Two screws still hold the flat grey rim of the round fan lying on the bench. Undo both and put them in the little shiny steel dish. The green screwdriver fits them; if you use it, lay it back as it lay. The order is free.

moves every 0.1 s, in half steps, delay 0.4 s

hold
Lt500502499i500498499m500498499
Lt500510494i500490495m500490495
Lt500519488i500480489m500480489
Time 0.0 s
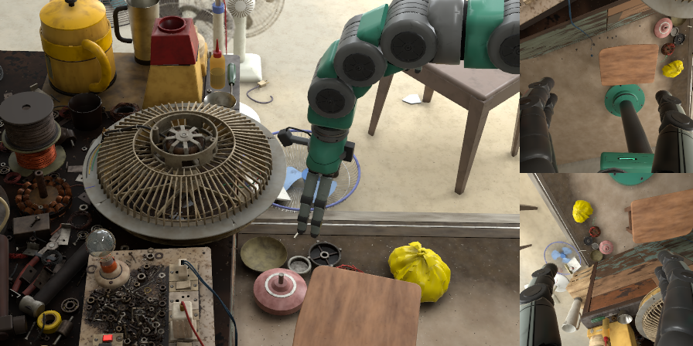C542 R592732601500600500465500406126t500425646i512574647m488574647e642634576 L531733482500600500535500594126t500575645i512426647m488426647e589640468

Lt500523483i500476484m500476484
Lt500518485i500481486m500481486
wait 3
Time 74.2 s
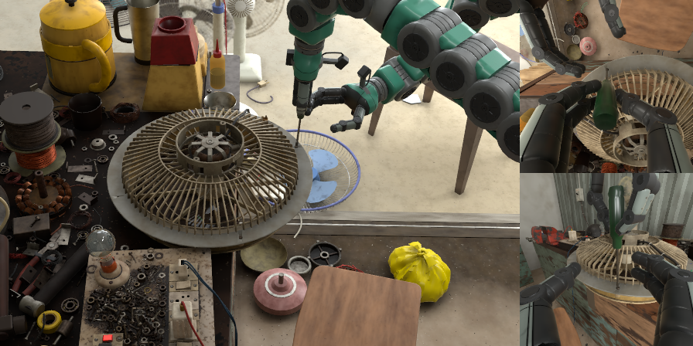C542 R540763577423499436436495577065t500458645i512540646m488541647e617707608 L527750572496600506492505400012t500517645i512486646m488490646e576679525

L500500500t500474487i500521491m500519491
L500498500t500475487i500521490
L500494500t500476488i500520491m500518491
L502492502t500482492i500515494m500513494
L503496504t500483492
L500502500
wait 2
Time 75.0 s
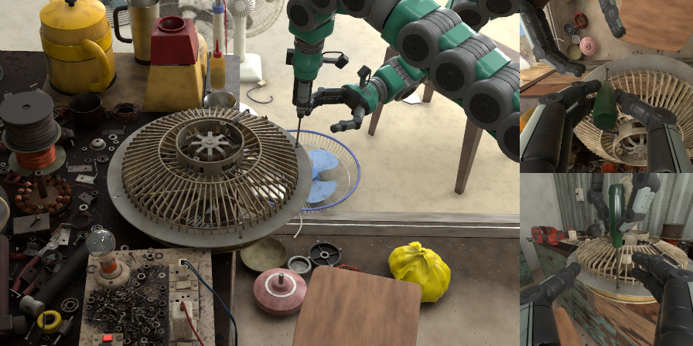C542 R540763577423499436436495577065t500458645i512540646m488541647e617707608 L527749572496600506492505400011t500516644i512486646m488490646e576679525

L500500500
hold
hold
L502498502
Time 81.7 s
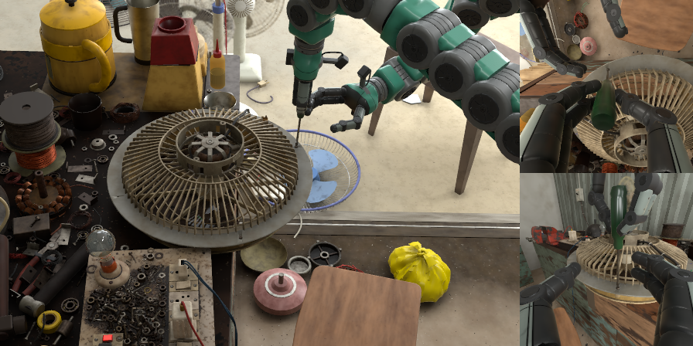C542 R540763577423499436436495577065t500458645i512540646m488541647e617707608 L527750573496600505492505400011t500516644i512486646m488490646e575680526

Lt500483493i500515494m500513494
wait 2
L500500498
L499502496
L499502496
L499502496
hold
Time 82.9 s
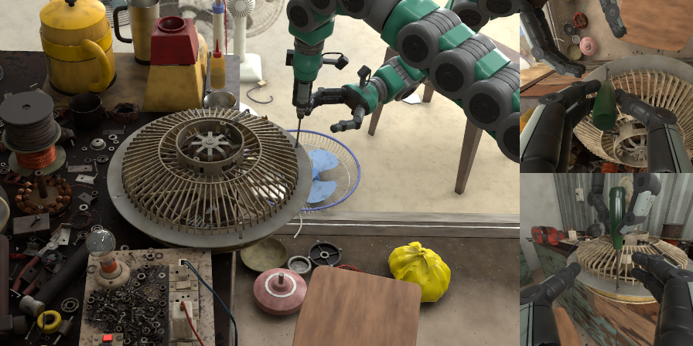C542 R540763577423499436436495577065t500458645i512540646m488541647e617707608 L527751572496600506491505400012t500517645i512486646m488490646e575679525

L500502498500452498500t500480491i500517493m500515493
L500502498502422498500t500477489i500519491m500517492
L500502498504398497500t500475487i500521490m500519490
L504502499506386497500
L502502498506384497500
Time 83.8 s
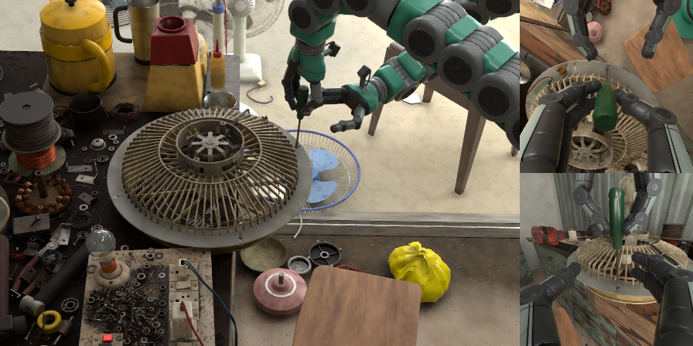C542 R540763577423499436436495577065t500458645i512540646m488541647e617707608 L527751571495600505573507433011t500516644i512486645m488490646e578676527

L502502502504382497500
L502500502506382497500
L500502502504384497500
L500502502504384497500e511540528
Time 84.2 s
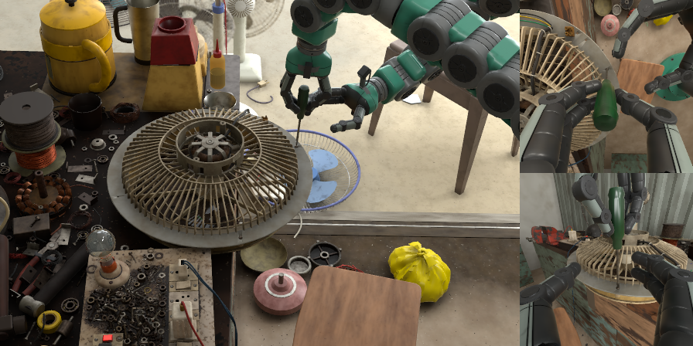C542 R540763577423499436436495577065t500458645i512540646m488541647e617707608 L527751571494600503599505508011t500516644i512486645m488490646e580677530

L501502504504386497500e506532521
L500502502504390497500e497508505
L500500500504408497500e489496496
L500500500502432498500e494504499
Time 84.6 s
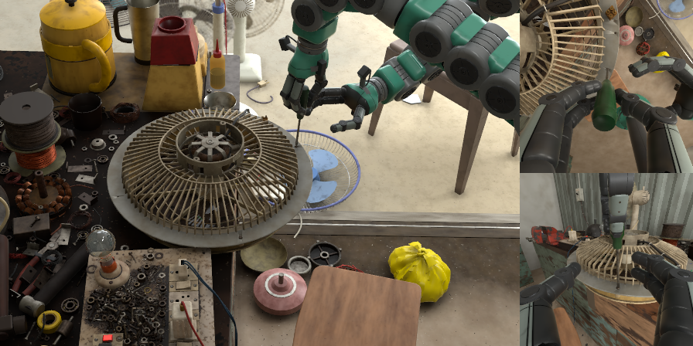C542 R540763577423499436436495577065t500458645i512540646m488541647e617707608 L528751572495600502553501585011t500516644i512486645m488490646e582682534

R500500500 L500496502502470500500
L500492500500504500500
L500492500498530500500
L498492502498548502500
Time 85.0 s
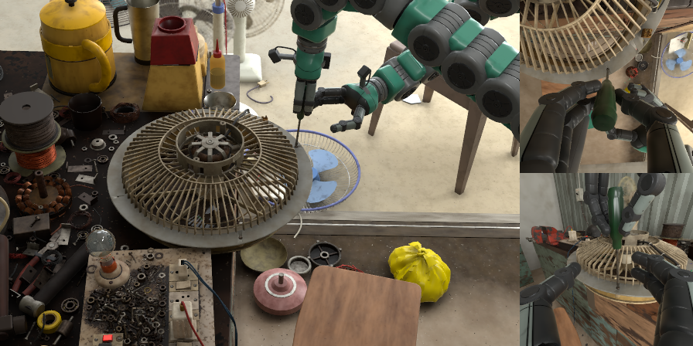C542 R540763577423499436436495577065t500458645i512540646m488541647e617707608 L528751572496600501501499600011t500516644i512486645m488490646e581683534

L498496500498572502500t500480491i500517493m500516493
L500496500496596503500t500482492i500516493m500514493
L500500498496610503500
L500500500496612503500t500479490i500518492m500516492
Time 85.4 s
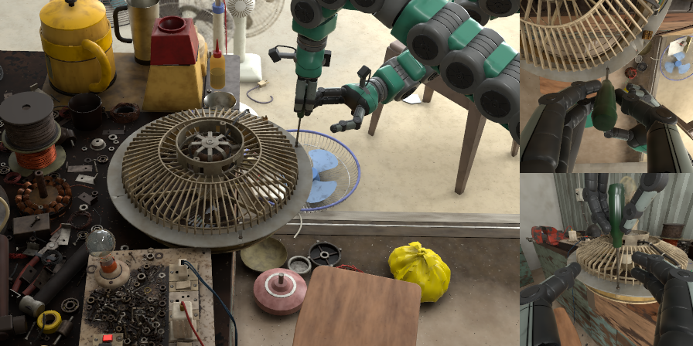C542 R540763577423499436436495577065t500458645i512540646m488541647e617707608 L528750572495600501516500599011t500516644i512486645m488490646e581681533

L498500500496612503500t500476488i500520491m500518491
L498500500497612505500t500475487i500521490m500519490
L498500500497614505500
L498498500495614505500m500519491
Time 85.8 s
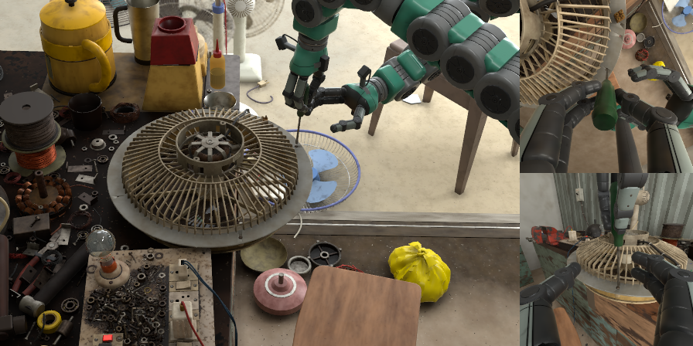C542 R540763577423499436436495577065t500458645i512540646m488541647e617707608 L528749572494600502578503562011t500516644i512486646m488490646e580677530

L496498503494614503500
L496498501496612503500
L496500503496612503500
L496500503497612505500
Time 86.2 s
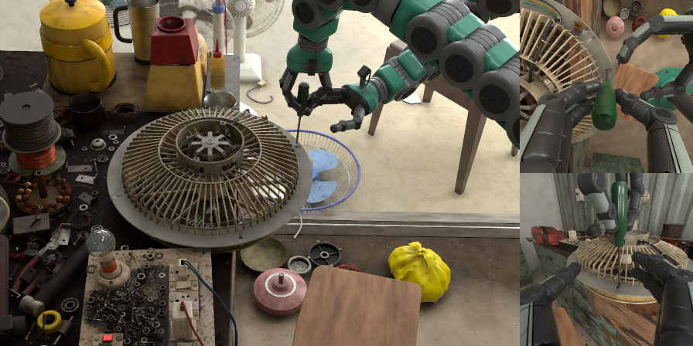C542 R540763577423499436436495577065t500458645i512540646m488541647e617707608 L527749572493600504599507487011t500516644i512486646m488490646e579676528

L497502505495612505500
L501500504494608503500e487520496
L499500504496590503500e497504507
L498496502498568502500e504490511
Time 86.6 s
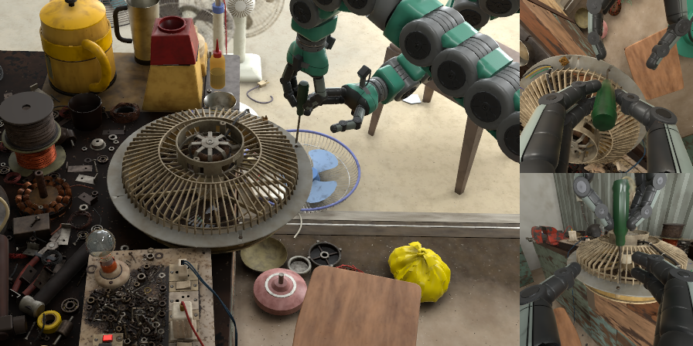C542 R540763577423499436436495577065t500458645i512540646m488541647e617707608 L527749573494600505559508420011t500516644i512486646m488490646e576679525

L498498502498538502500e506492509
L500498502500516500500t500477489i500520491
L500500500t500482492i500516493m500514494
L500500500500500500500t500483493i500515494m500513495
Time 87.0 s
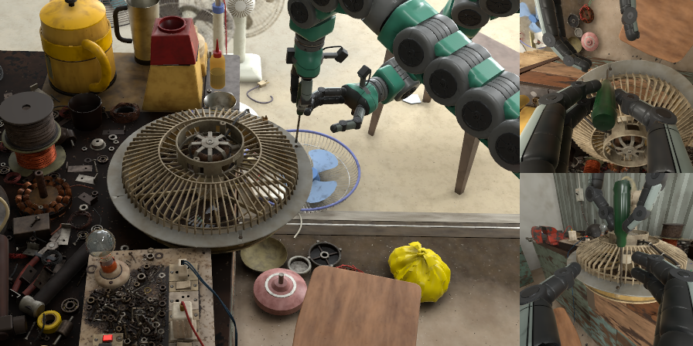C542 R540763577423499436436495577065t500458645i512540646m488541647e617707608 L526749574496600506498506400011t500516644i512486646m488490646e574681526

hold
L503500495500496500500m500513494
L506500489502494500500
L506502487
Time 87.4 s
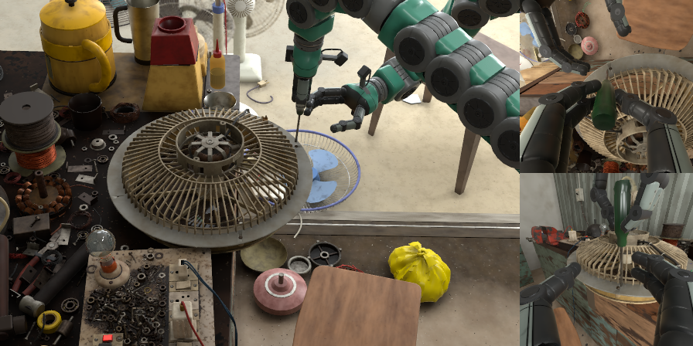C542 R540763577423499436436495577065t500458645i512540646m488541647e617707608 L527749574496600506491506401012t500516644i512486646m488490646e575681526

L500504492
L497504496
hold
hold
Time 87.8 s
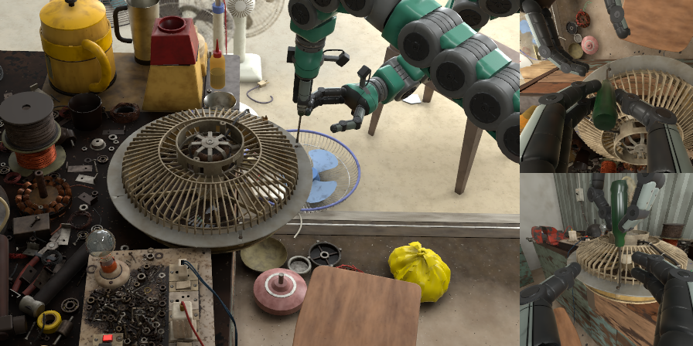C542 R540763577423499436436495577065t500458645i512540646m488541647e617707608 L527749572496600507494507400012t500517645i512486646m488490646e576677524

hold
L500502500
L498502498
L498502498
L500502500
L500502500
